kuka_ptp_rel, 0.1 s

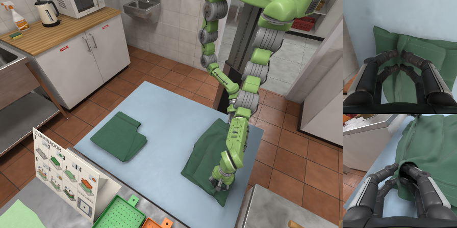R joints -88 -8 14 82 122 44 -30, 213 323 871, 47 75 -46, 75 -62 -24, 0, tips 21 -8 148, 18 6 148, -18 6 148, -18 -9 148. L joints 37 31 27 32 147 105 -131, 534 539 876, 4 3 -100, 49 -87 -1, 0, tips 19 5 146, 18 -11 145, -18 -8 145, -18 6 146. Torso joints 782. Base. Camera 881 665 1764, -32 -55 -77, -87 50 1

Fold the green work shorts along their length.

R: PTP_REL {A1 -0.41, A2 1.34, A3 -0.46, A4 -1.59, A5 -1.22, A6 0.03, A7 -0.24}
L: PTP_REL {A1 0.77, A2 1.88, A3 -2.11, A4 -1.22, A5 0.95, A6 -1.97, A7 0.13}
L: GRIP(0.0)
